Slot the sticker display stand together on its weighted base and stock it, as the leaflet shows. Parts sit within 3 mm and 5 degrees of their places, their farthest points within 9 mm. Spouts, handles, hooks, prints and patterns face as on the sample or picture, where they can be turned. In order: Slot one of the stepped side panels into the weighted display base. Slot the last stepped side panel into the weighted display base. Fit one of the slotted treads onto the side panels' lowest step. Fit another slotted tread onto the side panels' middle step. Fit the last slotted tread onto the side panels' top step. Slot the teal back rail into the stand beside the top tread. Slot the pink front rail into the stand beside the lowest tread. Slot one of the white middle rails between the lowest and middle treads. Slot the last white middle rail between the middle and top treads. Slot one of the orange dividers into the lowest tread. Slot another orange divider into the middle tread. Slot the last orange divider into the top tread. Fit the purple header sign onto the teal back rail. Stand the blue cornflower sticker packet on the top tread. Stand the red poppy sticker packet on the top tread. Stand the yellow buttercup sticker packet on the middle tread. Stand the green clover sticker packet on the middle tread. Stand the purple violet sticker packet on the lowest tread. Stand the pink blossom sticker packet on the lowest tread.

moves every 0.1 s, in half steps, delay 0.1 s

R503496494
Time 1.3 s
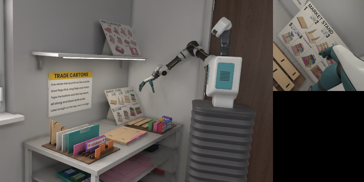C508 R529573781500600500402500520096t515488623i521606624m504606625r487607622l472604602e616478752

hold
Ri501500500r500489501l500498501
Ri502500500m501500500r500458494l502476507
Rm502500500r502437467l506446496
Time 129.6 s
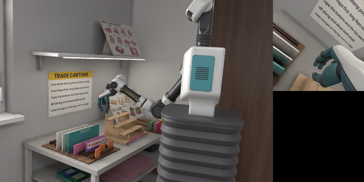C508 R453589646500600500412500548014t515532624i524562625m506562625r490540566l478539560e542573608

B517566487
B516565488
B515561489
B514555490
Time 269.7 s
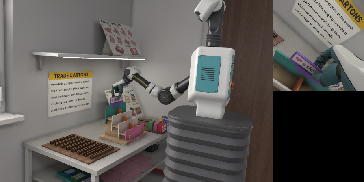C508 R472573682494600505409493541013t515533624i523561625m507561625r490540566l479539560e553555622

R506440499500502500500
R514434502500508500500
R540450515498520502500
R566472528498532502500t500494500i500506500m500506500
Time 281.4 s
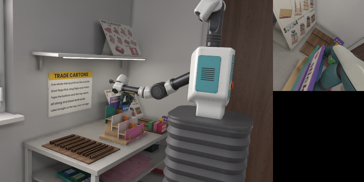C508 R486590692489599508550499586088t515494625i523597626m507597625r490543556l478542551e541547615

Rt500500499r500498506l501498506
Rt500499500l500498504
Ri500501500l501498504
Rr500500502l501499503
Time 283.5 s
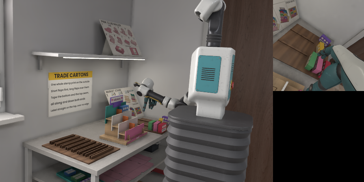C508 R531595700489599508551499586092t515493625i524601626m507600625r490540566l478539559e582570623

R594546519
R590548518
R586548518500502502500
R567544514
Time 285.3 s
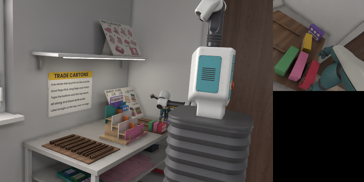C508 R559614707488599508551500586092t515493625i524601626m507600625r490540566l478539559e614568628

R498530498
R498532498
R498526498
R498516500
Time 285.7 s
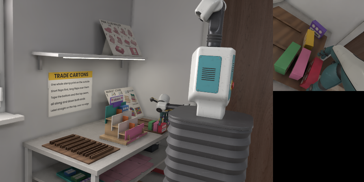C508 R559621707488599507551500586092t515493625i524601626m507600625r490540566l478539559e611570626

R500506498
hold
hold
Rt500503500i500495500m500496500
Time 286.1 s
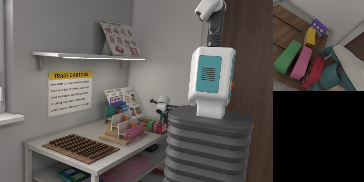C508 R559623707488599508551500586092t515493625i524601626m507600625r490540566l478539559e610571625

hold
Rt500503500i500496500m500495500
Rt500503500i500496500m500495500
Rt500503500i500496500m500495500
Rt500499500i500501500m499500500
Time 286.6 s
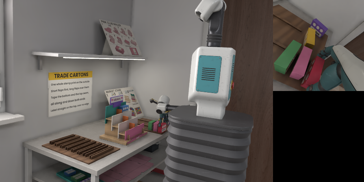C508 R559623707488599508551500586083t515497625i523595626m507595625r490540566l478539559e610571625

Rt500505501i500500501m500499500r500500499
Rt500510502i500497501m500497500r500500497l500500498
Rt500512501i500494500m500495499l501500497
Rt500510501m500494500r500500497
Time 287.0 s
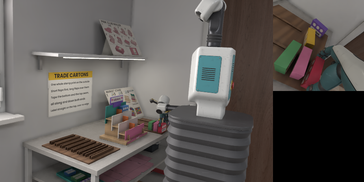C508 R559623707488599508551500586081t515498625i524594626m506594625r490540565l478539559e610571625

Rr500500497l501501498
Rr500500497l501500498
Rr500500497l500500498
Rr500500497l500500498
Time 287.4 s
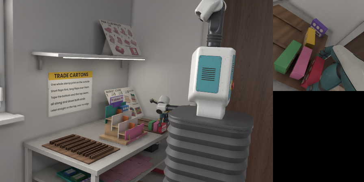C508 R559623707488599507551500586080t515499625i524594625m506594625r490540561l479540555e610571625

hold
Rr500501498l500501498
hold
R498486498
R498474498t501509501r499501499l500501499
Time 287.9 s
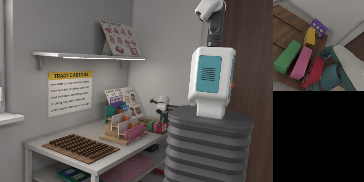C508 R559623707488599507551500586080t515499625i524594625m506594625r490541558l479541552e610571625

R500454498
R500440498
R500438500r500501499l500500499
R498452498
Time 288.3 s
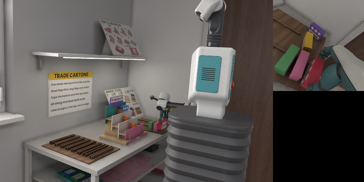C508 R559615707488599508551499586080t515499625i524594625m506594625r490542557l478542552e613568628

R498472498
hold
hold
hold
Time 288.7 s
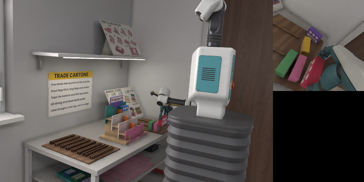C508 R559609707488599508551500586080t515499625i524594625m506594625r490542556l478542551e615566630

R499480496
R493462493
R472444485
R448438472498498498500
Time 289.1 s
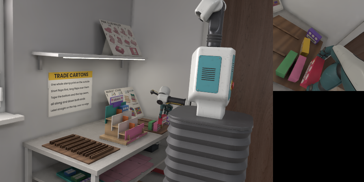C508 R558605707488599508551499586080t515499625i524594625m506594625r490542556l478542551e615565631

R424438460
R413446454
R405448452
R407448453500498500500
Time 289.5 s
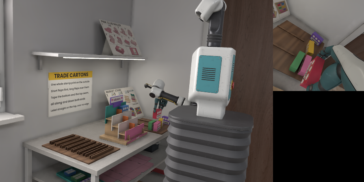C508 R545594700489599507550500586080t515499625i524594625m506594625r490542556l478542551e600569628

R409450451t499509501i500495501r500501500
R409450451
R409450451
R411448452500498500500
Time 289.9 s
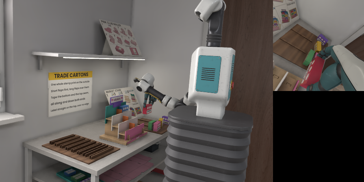C508 R525584690489599507550500587080t515499625i524594626m506594625r490543556l478542551e576570620

R410450449
R409454451
R407458451500498500500
R408464449
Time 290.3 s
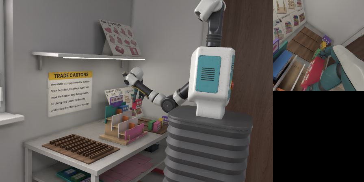C508 R506574680489599507549500587080t515499625i524593626m506594625r490543556l478542551e555564611

R404468446500498500500
R406474448
R411492452
R422516458500498500500
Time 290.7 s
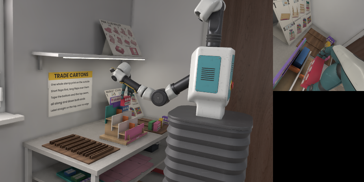C508 R486568669490599506548499588080t515499625i524593626m506594625r490543556l478542551e539553603

R447548476
R472566497
R484560507t501509501
R486536510500500502500
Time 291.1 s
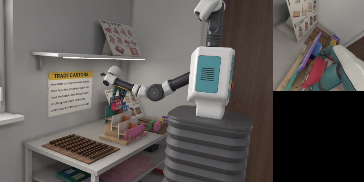C508 R474577664491599506547499588080t515499625i524593626m506594625r490543556l478542551e534548599

R489514504
R496502499
hold
hold
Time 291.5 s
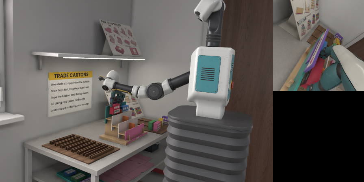C508 R471583666490599506547500588080t515499625i524593626m506593625r490543556l478542551e533546600

hold
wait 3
R503494496
hold
R503496496
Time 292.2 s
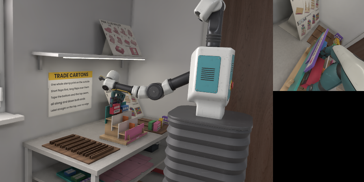C508 R472582666490599506547500588080t515499625i524593626m506593625r490543556l478542551e533546600

hold
R500500498500502500500
R500506502
R500514502500504500500
R500522500
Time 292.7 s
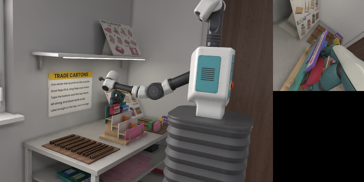C508 R472583666490599506548500588080t515499625i524593626m506593625r490543556l478542551e533546600

R500520498
R500516498
R503510496
R503504496
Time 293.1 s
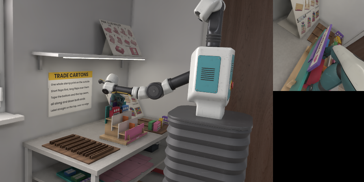C508 R471588667490599506549500587080t515499625i524593626m506593625r490543556l478542551e533545601

R503500496
R500498498
hold
hold
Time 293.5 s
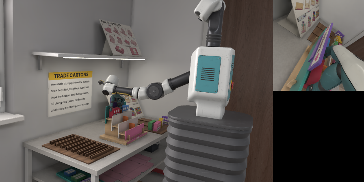C508 R471589667490599506549500587080t515499625i524593626m506593625r490543556l478542551e533546600

hold
Rt500504500i500497500m500497500
Rt500501500i500500501m500499500
Rt500498500i500502500m500502500
Rt500497500i500504500m500504500
hold
Ri500503500m500505500r500499501l500499501
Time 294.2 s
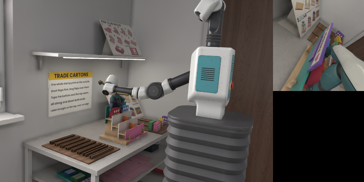C508 R471590667490599506549500587085t515496625i524596626m506596625r490543556l478542551e533545601

Ri500502500r500500503
Rt500499500r500499504l501498505
Rr500499503
Rr500499502
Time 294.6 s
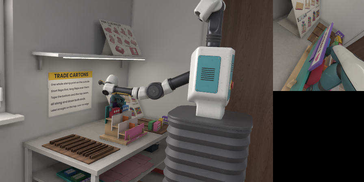C508 R471590667490599506549500587090t515494625i524599626m507600626r490543558l478541552e533545601

Rr500500502l500500502
Rr500500502
Rr500500502l500500502
hold
Rr500499501
R503488496
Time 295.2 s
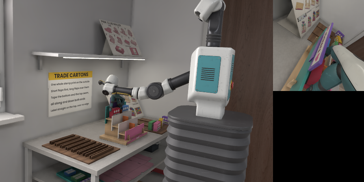C508 R471590667490599506549500587091t515493625i524600626m507600625r490542563l478539558e533545601

R503474496
R509456494i500501500r500499501
R524440490r500500502l501500501
R548446503502498500500r500500502
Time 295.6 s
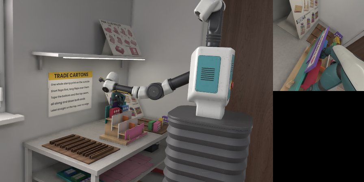C508 R472584666490599506549500587092t515493625i524600626m507600625r490540564l478539558e533546600

R571470533502494500500
R585494560500492500500l500500501
R587502572500492500500
R585508572500492500500
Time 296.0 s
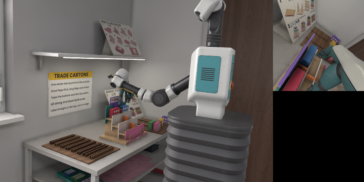C508 R487579675489599506546500589092t515493625i524601626m507600625r490541566l479539559e542555604

R585514570500492500500
R583520568500492500500
R582526565502492500500
R582530565502492500500
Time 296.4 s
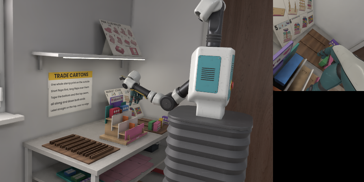C508 R504583690489599505540500592092t515493625i524601626m507600625r490541566l479539560e556562615

R581534567502492500500
R579534567500492502500
R580536565500492502500
R580534565502492500500
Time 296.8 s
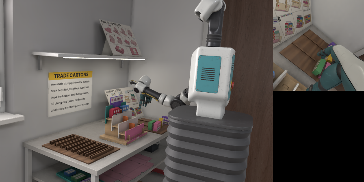C508 R521591705488599504534500594092t515493625i524601626m507600625r490541566l479539560e573566625

R580536565502492500500
R580536565502492500500
R581534567502492500500
R581534567502494500500
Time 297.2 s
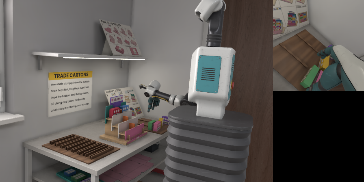C508 R537600720487599504529500596092t515493625i524601626m507600625r490541566l479539560e589564633

R580534565502494500500
R580536565500492500500
R576534562500492502500
R560534549502494500500
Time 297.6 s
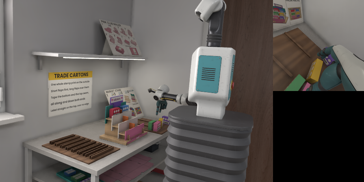C508 R553608734487599503523500597092t515493625i524601626m507600625r490541566l479539560e598559639

R534534526
R511524506
R501510496
hold
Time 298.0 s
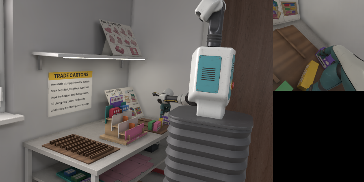C508 R560614740487599504521499598092t515493625i524601626m507600625r490541566l479539560e597557641

hold
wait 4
R499494496
hold
hold
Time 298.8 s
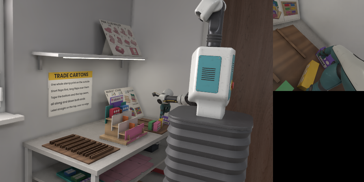C508 R560614740487599504521499598092t515493625i524601626m507600625r490541566l479539560e597557641

hold
R501506496
R501518496
R501526496500498500500
R503528496
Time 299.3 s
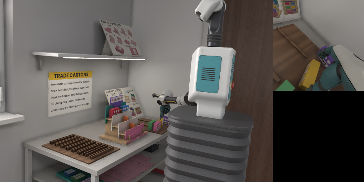C508 R560617740487599504521499598092t515493625i524601626m507600625r490541566l479539560e595557640

R501524494
R501516494t500504500i500497500m500495500
R501504494
Rt500504500i500497500m500495500
